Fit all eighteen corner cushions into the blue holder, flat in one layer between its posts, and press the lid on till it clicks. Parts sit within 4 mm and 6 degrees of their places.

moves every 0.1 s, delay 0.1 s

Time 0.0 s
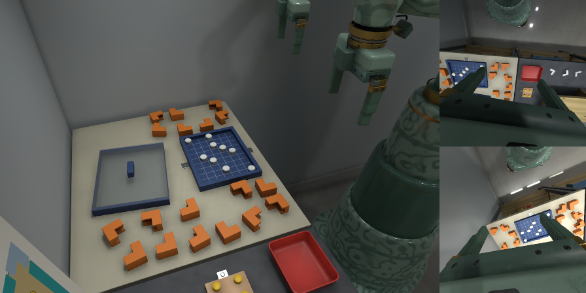C540 R547589474500600500520500402110e586507529 L562585386500600500519500402110e635533379

hold
R502500500
R507502500500500499500
R515505500499500497500e509507503
R525507500498499496500e517512505 L501499500
R534508500497499495500e523515507
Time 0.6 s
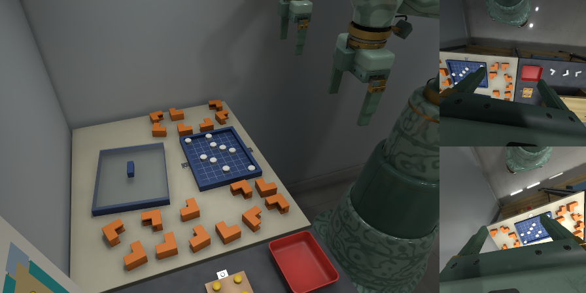C540 R550590474502600500520499402110e587508530 L562586386500600500519500402110e635533379

R541509502498499494500e528516509
R546509505498500493500e534518511
R549508509498500493500e539516513
R550506513498501493500e543513514
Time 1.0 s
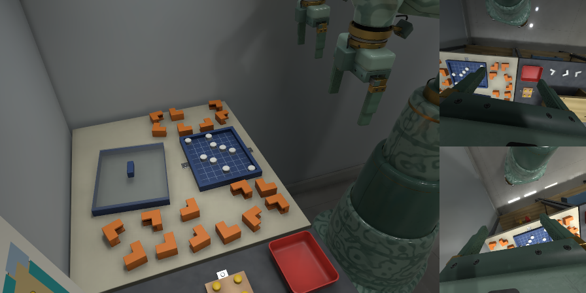C540 R566593475510599496521494402110e599514534 L562585386500600500519500402110e635533379

R550503518500501493500e545510514
R548501522501501494500e546506514
R545499524502501495500e545502514
R540497526503501495500e541498514
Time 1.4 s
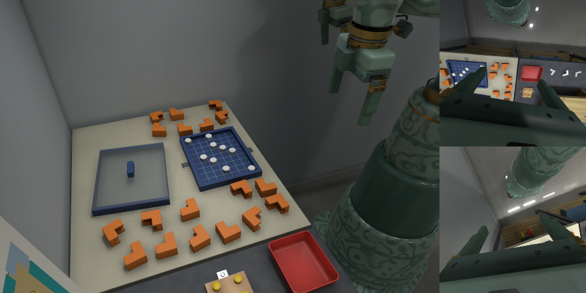C540 R587595482520598495519491402110e617519540 L562585386500600500519500402110e635533379

R536495526503501496500e537495512
R530494524503500497500e532494511
R524494520503500498500e526494508 L500500500
R518495516503500498500e518495506
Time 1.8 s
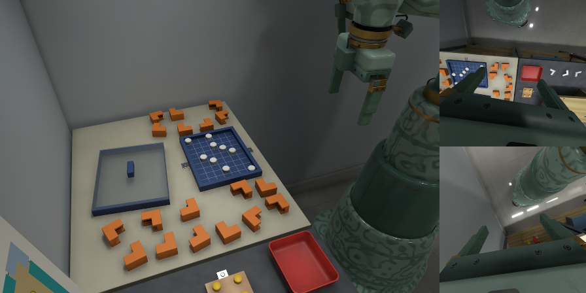C540 R602593493525597498518494402110e633517546 L562585386500600500519500402110e635533379

R511497510e511496503
R505499505502500499500
hold
hold
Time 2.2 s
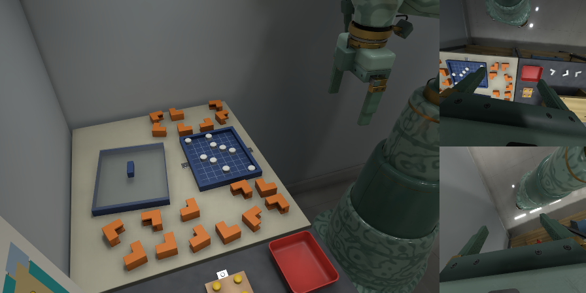C540 R607592498526596501517496402110e639515548 L562585386500600500519500402110e635533379

hold
hold
L498498500500500501500
L490490501501502503500e494498493
L476476504501505507500e486496483
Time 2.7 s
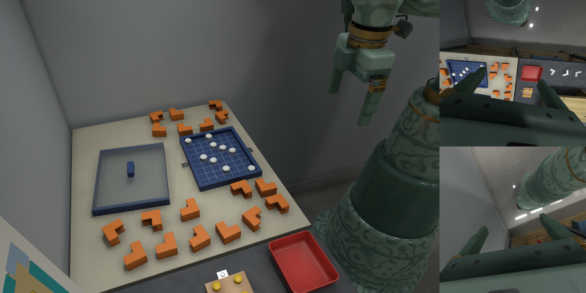C540 R607592498527596502517497402110e639515548 L562585386500600500519500402110e635533379

L465462507502508511500e478491472
L462451510503511513500e472486462
L467446513503514512500e468479454
L479447513502516508500e466471448
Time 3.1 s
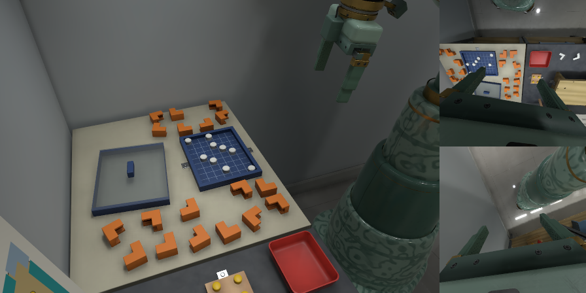C540 R607592498527596502517497402110e639515548 L549571389486599502509504400110e627530368

L495453508500517503500e468464445
L510464500499516498500e473458445
L523475491498513493500e480456448
L530484482496508489500e486457454
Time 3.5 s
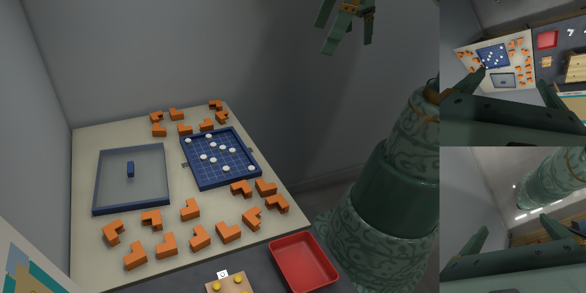C540 R607592498527596502517497402110e639515548 L545554392479598506488503401110e614516346

L532490478496504487500e491461462
L529493479497502488500e496468471
L522495484498501491500e499477480
L512498491499500494500
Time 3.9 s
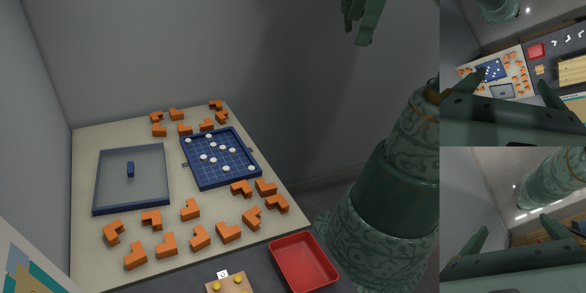C540 R607592498527596502517497402110e639515548 L558547383495600501479500402110e610500330

hold
L501500500
hold
hold
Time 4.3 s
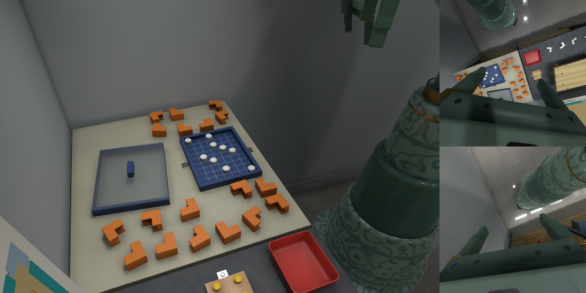C540 R607592498527596502517497402110e639515548 L561547381500600500479500402110e610497328

B501500498
B503499493
B507499486
B511498477
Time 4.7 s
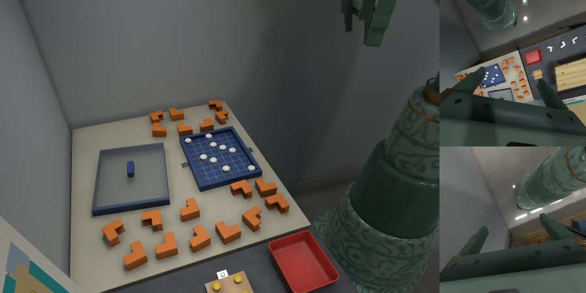C540 R607592498527596501516497401110e639515548 L559547382500600500477500403110e609497328

L499500500 B515497469
B518496461
B522495454
B525495447
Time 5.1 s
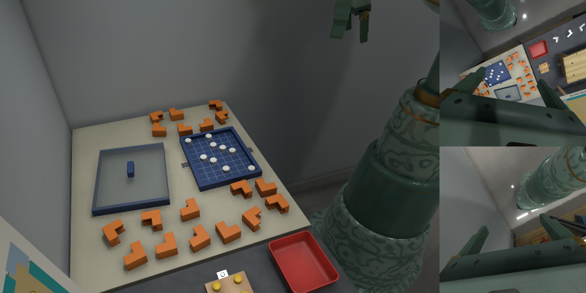C540 R607592503527596499506497400110e643515549 L548547392500600500468501405110e594497332

B527494441
B529493437
B532493433
B533492430
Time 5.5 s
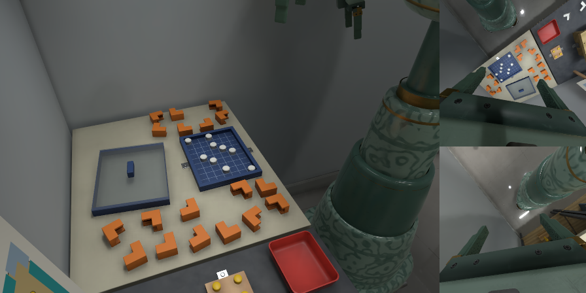C540 R607592510526596494489497401110e650515549 L530547411500600500452501412110e566497344

B533492429
B534492428
B534492428
B533492429
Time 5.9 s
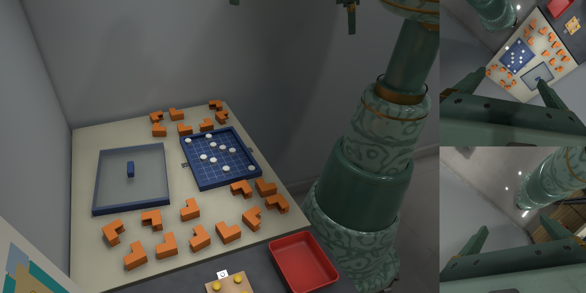C540 R609592519524596489469497405110e659515548 L513547438501600500435500424110e535497365

B532492432
B530493436
L501499500500500501500 B528494440
B526494445
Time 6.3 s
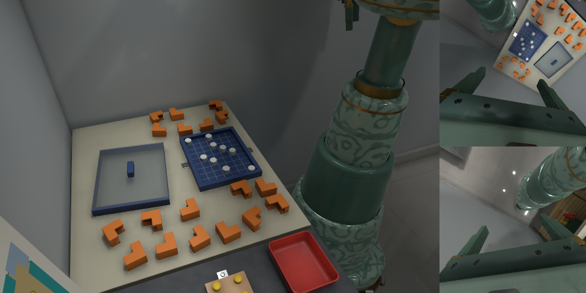C540 R613592527522596484451497413110e668515546 L503547466501600500422500438110e510497390

B523495451
B520496458
B516497466
B513497474
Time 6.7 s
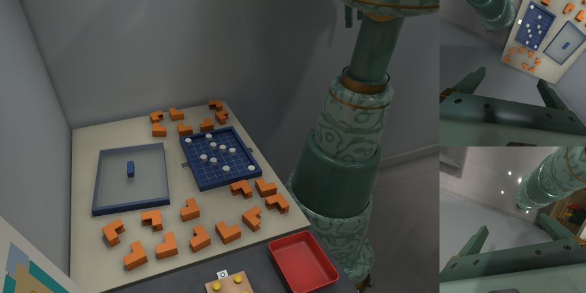C540 R616592532519596481440497420110e674515543 L499547487500600500414500449110e495497412

B509498482
B504499491
hold
hold
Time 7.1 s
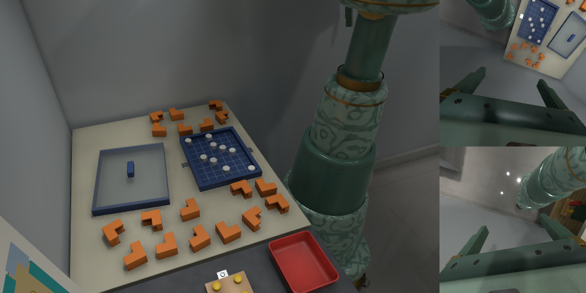C540 R618592534519596481436497423110e676515542 L499547494500600500412500453110e490497421

hold
hold
hold
hold
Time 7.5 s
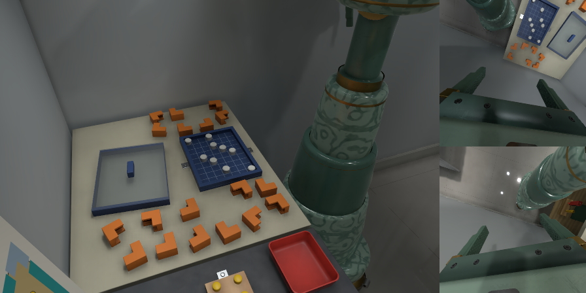C540 R618592533519596481436497423110e676515542 L499547493500600500412500453110e490497421

R500502499 L501502499
R500505499e499503505 L501505499e497500500
R500509500e499506509 L500509500e495502501
R501512501e500509509 L499512500e495506501
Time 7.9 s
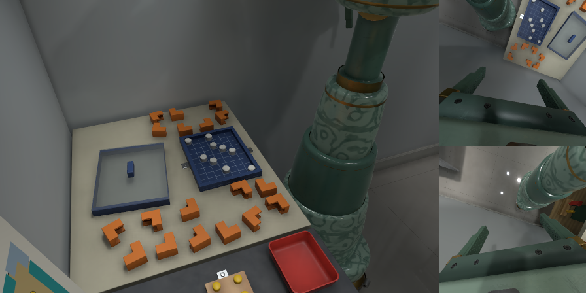C540 R618594533519596481436497423110e676515542 L499548493500600500412500453110e490497421

R500515501e499512507 L500515501e496510500
R500519500e499516506 L500519500e497513500
R501523499e498518506 L500522499e497516500
R501526499e498520505 L500525499e498518500
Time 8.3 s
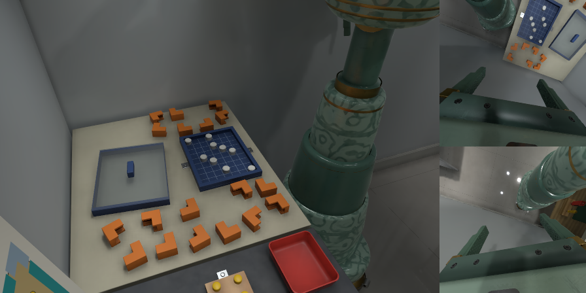C540 R618601533519596481436497423110e675521545 L499556493500600500412500453110e488501421

R500525500e498521504 L500526500e498519500
R500523500e499521504 L500524500e498519501
R500523500e499521504 L501523500e498520500
R500522500e499520504 L501522500e498520501
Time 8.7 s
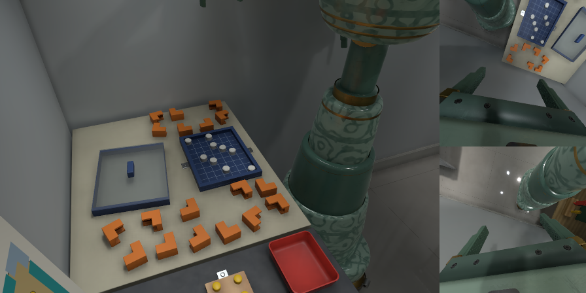C540 R618611533519596481436497423110e675529547 L499566493500600500412500453110e487509421

R500521500e499520504 L500521500e498519501
R500521500e499520503 L500521500e498519500
R500522500e499520503 L500522500e498520500
R500521499e499520503 L500521500e498519500
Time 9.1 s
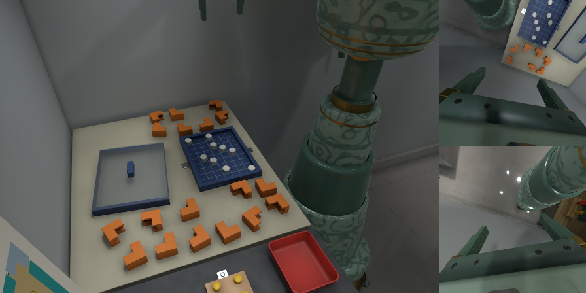C540 R618620533519596481436497423110e674538548 L499575493500600500412500453110e487517421

R500522499e499520503 L500521499e498519500
R500521500e499520503 L501521499e498519500
R501520500e499519503 L501521500e498519501
R501520500e499519503 L500520500e498519501
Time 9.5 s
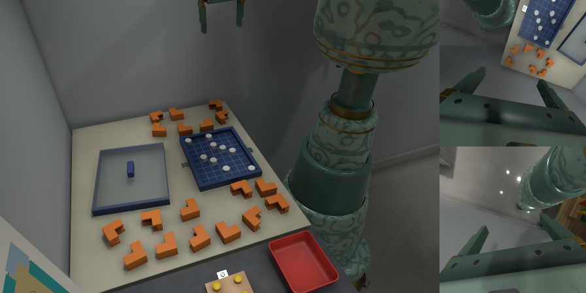C540 R618629533519596481436497423110e674546550 L499584493500600500412500453110e486525421

R500520500e499519503 L500520500e498519501
R500520500e499519503 L500520500e497519501
R500521500e499520503 L500522500e497520501
R500522500e499521503 L500522499e497520501
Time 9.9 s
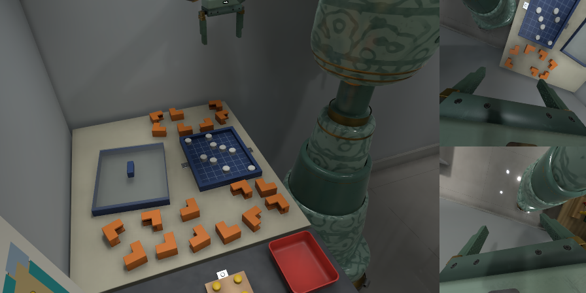C540 R618637533519596481436497423110e673554551 L499592493500600500412500453110e485533422

R500523500e498521503 L500522499e497521501
R500521500e498520503 L500521500e497520501
R501522499e498520503 L500522500e497520501
R501521499e499520503 L500521500e497520501
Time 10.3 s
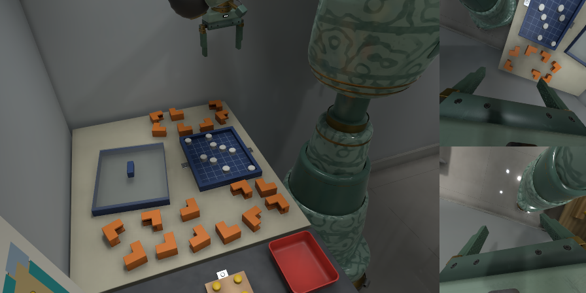C540 R618648533519596481436497423110e673563552 L499603493500600500412500453110e483542422

R500521500e499520503 L501522500e497521501
R500521500e498520503 L501522500e497520502
R500520500e498519504 L500520500e496519501
R500521500e498520504 L500521500e496520501
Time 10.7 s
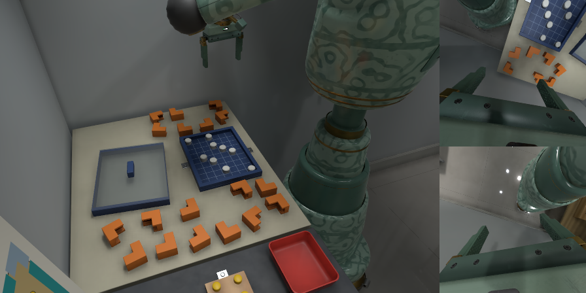C540 R618657533519596481436497423110e672571553 L499612493500600500412500453110e482550423

R500522500e498520504 L500521500e496521501
R500522500e498520503 L500522500e496521502
R500521500e498520503 L500521500e496520502
R501521499e498519504 L500521499e495520502
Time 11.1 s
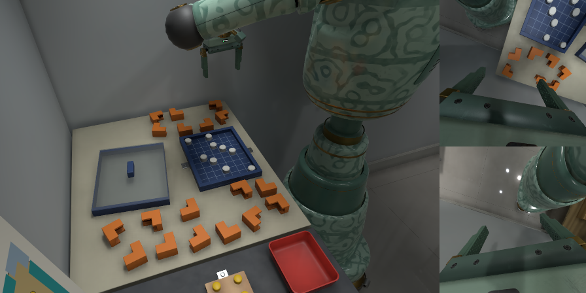C540 R618666533519596481436497423110e672579555 L499621493500600500412500453110e480559423

R501521499e498519505 L500521499e495520501
R500521500e498519505 L501521500e495520502
R500521500e497520504 L500521500e495519502
R500520500e498519505 L500519500e494518502
